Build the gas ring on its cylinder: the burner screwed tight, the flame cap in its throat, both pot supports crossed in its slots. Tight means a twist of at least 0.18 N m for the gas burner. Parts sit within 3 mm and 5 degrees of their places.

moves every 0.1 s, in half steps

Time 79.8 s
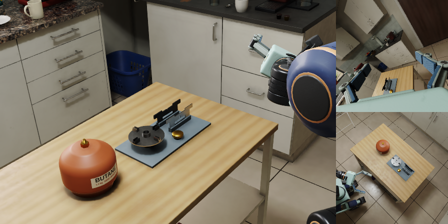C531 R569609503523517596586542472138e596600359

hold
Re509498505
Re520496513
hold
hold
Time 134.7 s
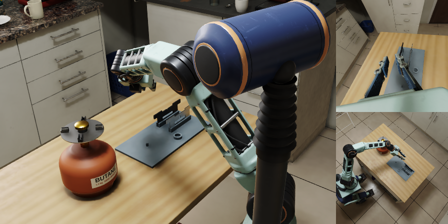C531 R477671585519564574597500475024e506597459

R545560574500538500500e464554589
R544560572500538500500e468560589
R544562572500538500500e473570596
R540564567500538500500e480578595
R535562554503532501500e487576582
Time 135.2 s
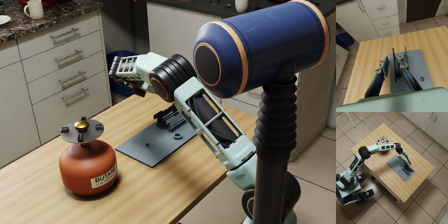C531 R487686603542565563583499445024e498615484

R520556532503522501500e493558557
R508540512502510499500e497532530
R502524504500504500500e501514515
R501512502e504502507
Re503498501
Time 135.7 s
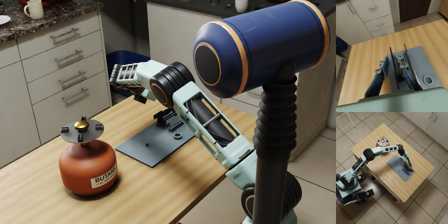C531 R491697607549565558577500436024e497624494

R499500498
hold
hold
R498522501
R498544501
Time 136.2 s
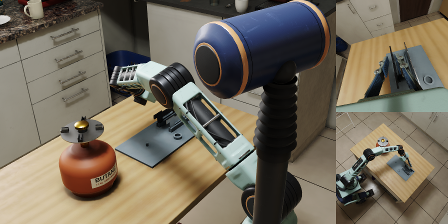C531 R490700607549565558577500436024e497624494

R498548501502500499500
R497536499
R499526498
R502516499
hold
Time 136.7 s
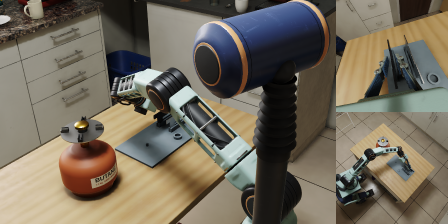C531 R490707607549564559577500436024e495628495

R500500500
hold
R500500500500500500476
hold
hold
hold
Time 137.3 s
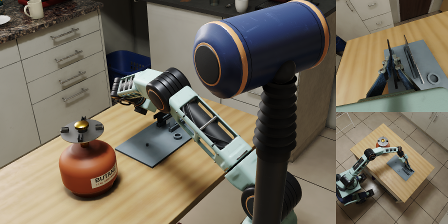C531 R490707607549564559577500436005e495628495

hold
hold
hold
hold
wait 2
R500482500
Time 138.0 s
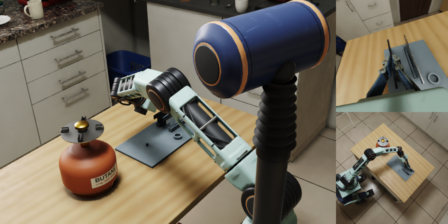C531 R490707607549564559577500436004e495628495

R499464498
R491446487501498502500
R480436472500494500500
R468430453500488500500
R459430440500484500500
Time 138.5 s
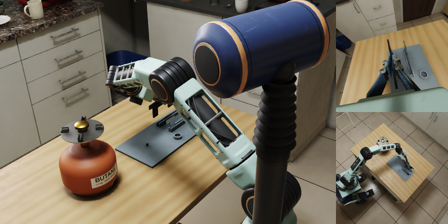C531 R486694601546564562580500440004e498618488

R454434434500482500500
R453436432499482498500
R452440430499482498500
R451440428497482499500
R452442430498482501500
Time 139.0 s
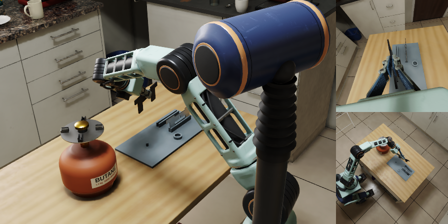C531 R472675581533564569590500457004e504603472

R452440430500480500500e524462446
R451442428500482500500
R449444427500482500500
R449446427500482500500
R450448426499482498500
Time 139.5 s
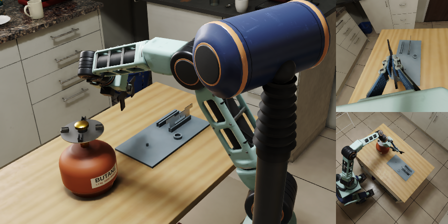C531 R459661563521564574596501472004e512594459

R451450428499482498500
R447452424500480500500
R447456424500482500500
R446462422500482500500
R444472418500482500500
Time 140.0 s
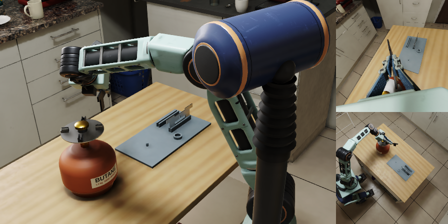C531 R443648540507564576600500491004e517589451

R442482415500480500500
R442494415500480500500
R445504420500482500500
R460518442500488500500
R476526465500492500500
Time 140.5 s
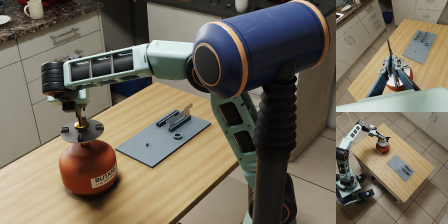C531 R430649520495564577600500506004e518589446

R489522487
R497514495
R500506500498500501500
hold
hold
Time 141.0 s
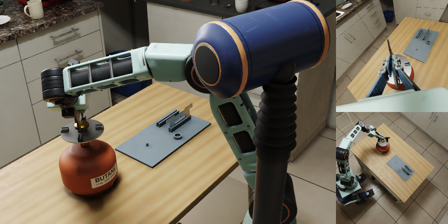C531 R429652520494564576600500507004e517589446

hold
R499510498504500500500
R498520496508500498500
R498526496508500498500
R502522499
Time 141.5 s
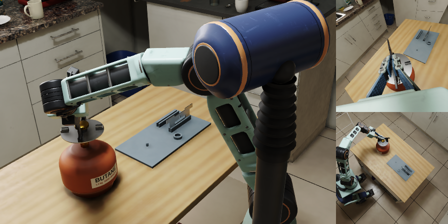C531 R429656519495561579600499507004e515590445

R502512499
R501504497498500501500
R499502498494500501500
R501504502491500500500
R499502503
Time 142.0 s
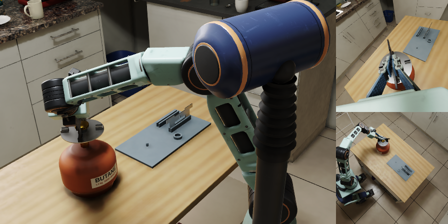C531 R429658519495564576600500507004e515590446

hold
hold
hold
R502504499
R502508499
R500506500
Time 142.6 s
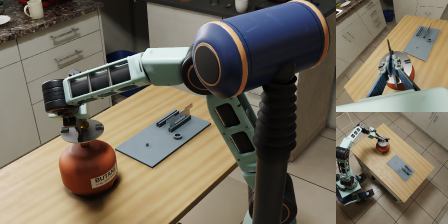C531 R429659519495564576600500507004e515590446

R500504500499500498518
R500502500
R500500500500500500500
R500500500
hold
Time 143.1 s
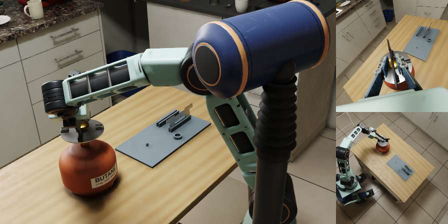C531 R429659519495564576600499507024e515590446

hold
hold
hold
R500474496
R504448496
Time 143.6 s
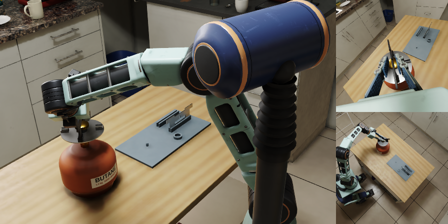C531 R429657519495564576600499507024e515590446

R526442516498506501500
R548452543498512501500
R563472565497516499500
R567496572497520499500
R567514576498522501500
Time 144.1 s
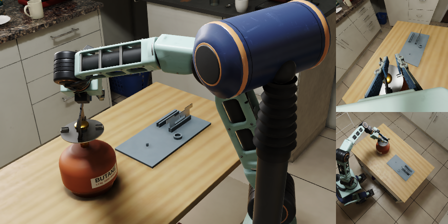C531 R440647529502566575600499498024e521588449

R566526575498520501500e497504513
R564534571497520499500e491506513
R564542571497520499500
R561544570498520501500
R560546568498520501500
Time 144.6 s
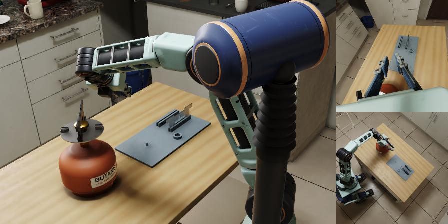C531 R460657551518568572597499477024e519589454

R557548566498520501500
R562552567498522501500
R559552565498520501500
R557552561498520501500
R558554563496520502500
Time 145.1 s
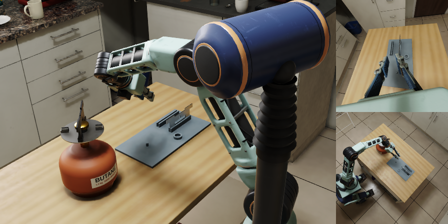C531 R476671568531569565591499458024e513594463

R559554565497520504500
R556554564499518503500
R556556564498520501500
R555558562498520501500e474540551
R554558560499518503500e477542549
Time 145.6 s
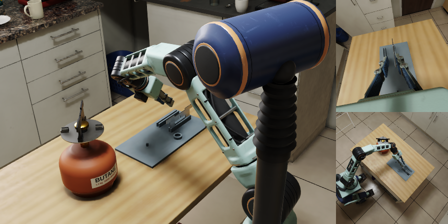C531 R492687586542571556581499441024e506604478

R538550541501512502500e486534540
R524540526500508500500e492524529
R508526512e494514514
R504514503e496506502
R502506499
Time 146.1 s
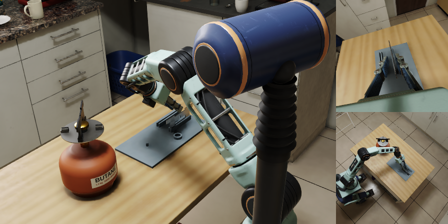C531 R498696593545572553577500436024e504610484

R499502498
hold
hold
R498522501
R499542503501500502500
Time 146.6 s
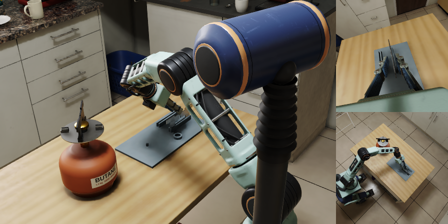C531 R498700593545572553577500436024e503611485

R499548503
R500534500
R499524498
R502514499
hold
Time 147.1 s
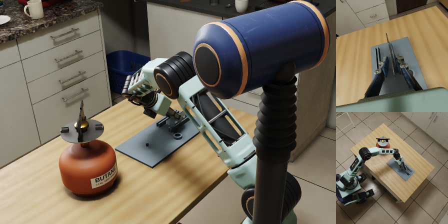C531 R498707593544572554577501436024e501614486

R500502500
R500500500500500500476
hold
hold
hold
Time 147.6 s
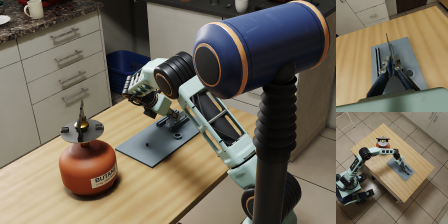C531 R498707593544572554577500436003e501614486

hold
hold
hold
hold
Re508498507
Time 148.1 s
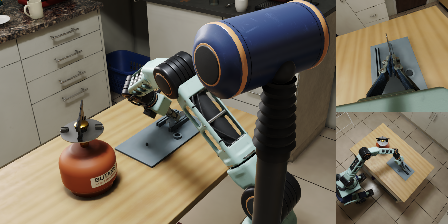C531 R498707593544572554577500436002e501614486

Re522494518
R500500500e533492526
Re539492530
Re540496532
Re540498532
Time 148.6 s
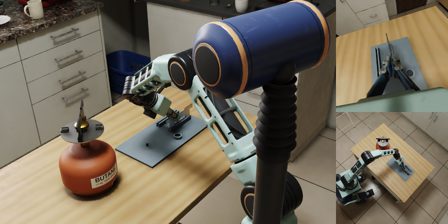C531 R498707593545572554577500436002e509612493

Re539500530
Re540504532
Re541506533
Re541508533
R498500501e540512532
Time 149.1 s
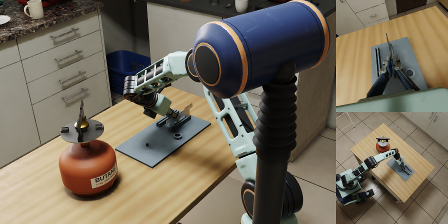C531 R498707593544572553577500436002e521613501

Re538516532
Re539518534
Re542522535
Re542526535
Re539530534
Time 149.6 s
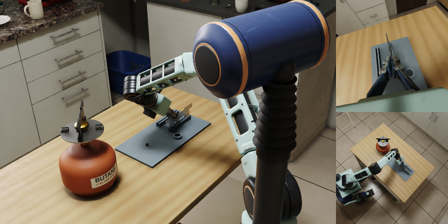C531 R498707593544572553577500436002e532619510

R500494500e533524526
R501478502e521506510
R498460496500498500500e512484492
R489444487500490500500e514468478
R480432477500476500500e523450466
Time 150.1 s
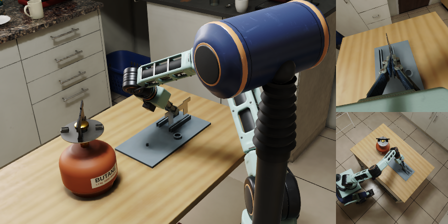C531 R497700592542572555579500438002e538618512

R469424464500460500500e538434450
R462424454500450500500e549428440
R457426450500446500500
R455428449499444498500
R455430449499444498500
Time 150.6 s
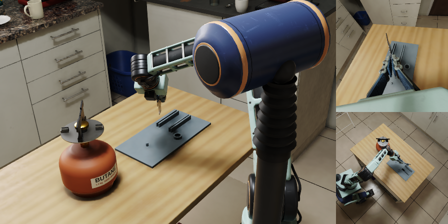C531 R486679580514572568598500480002e550600495

R455430449500444500500e553456431
R454428447498444501500e556466437
R454432447498446501500e555478448
R451432446500444500500e560492468
R451432446500442500500
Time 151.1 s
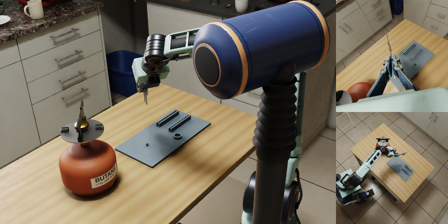C531 R472659563474572564592499538002e565592479

R450432444498442501500
R450434444499444503500
R449436442501444502500
R448440441498444501500
R447446437498444501500
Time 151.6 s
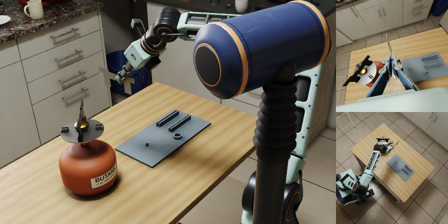C531 R458642547445572542560499580002e579601490

R443456434498444501500
R440468429499442503500
R437486426499442503500
R440510427498444501500
R444530432500448500500
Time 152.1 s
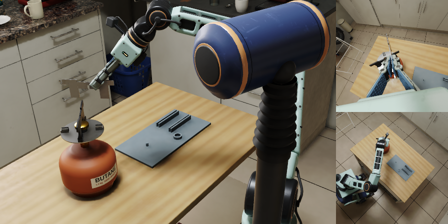C531 R442638527431572507511500599002e573615507

R456544448500458500500
R474548466498470501500
R490548485
R497542495
R502524499
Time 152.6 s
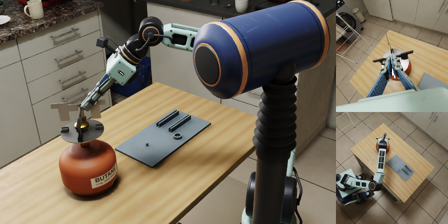C531 R436650521431572495493500600002e568625516

R501512502500500500500
R501504502
hold
hold
R500506500500500504500
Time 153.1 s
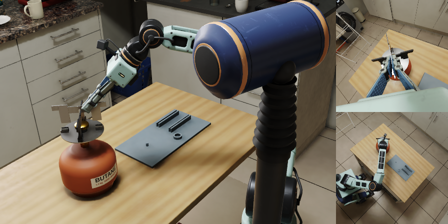C531 R436651521431572495492500600002e569626516

R497514499500500509500
R498520501499500507500
R500520500
R502518499
R502514499
